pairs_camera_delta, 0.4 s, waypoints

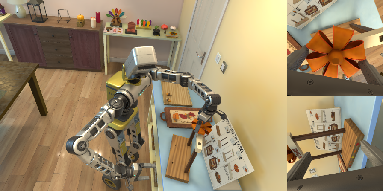R 39 455 1124, 93 12 35, -30 81 50, 110. L 348 180 1130, -9 75 65, -70 42 -58, 110. Base. Camera 1233, 10 -75 -66

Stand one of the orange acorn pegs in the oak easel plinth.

R: position x=+0 y=+0 z=+0 | L: position x=+1 y=-12 z=-9 rotation rx=-0.5 ry=-0.1 rz=+0.2 | base forward=+0 left=+0 turn_left=+0.0
